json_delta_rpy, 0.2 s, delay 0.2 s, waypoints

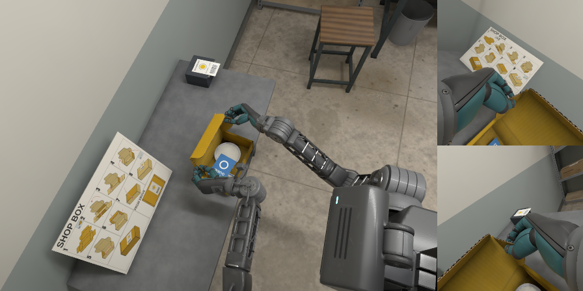R 588 -427 971, 83 35 -43, 39 -92 1, 0, tips 16 42 122, 21 57 125, 5 55 123, -12 53 121. L 612 -206 973, 67 -60 -44, -66 -75 0, 0, tips 16 -42 123, 20 -57 125, 4 -55 124, -12 -52 121. Base. Camera 338 132 1973, 22 -40 -89, -94 -34 -8

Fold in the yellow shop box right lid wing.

{"right": {"position": {"x": -6.6, "y": 9.6, "z": -4.0}, "rotation": {"roll": 0.8, "pitch": -1.4, "yaw": -4.0}, "thumb": {"thumb_x": 0.7, "thumb_y": 11.5, "thumb_z": -4.7}, "index": {"index_x": -0.6, "index_y": -10.8, "index_z": -4.4}, "middle": {"middle_x": -0.8, "middle_y": -1.3, "middle_z": 0.2}, "ring": {"ring_x": -0.1, "ring_y": -2.1, "ring_z": -0.9}}, "left": {"position": {"x": -10.6, "y": -8.2, "z": -4.6}, "rotation": {"roll": -1.6, "pitch": -1.3, "yaw": 1.8}, "grip": 0.01, "thumb": {"thumb_x": 0.4, "thumb_y": -13.0, "thumb_z": -5.4}, "index": {"index_x": -0.3, "index_y": 11.0, "index_z": -4.2}, "middle": {"middle_x": 1.2, "middle_y": 3.4, "middle_z": -0.7}, "ring": {"ring_x": 0.0, "ring_y": 0.3, "ring_z": -0.1}}, "base": {"forward": 0.2, "left": 0.0, "turn_left": 0.0}}
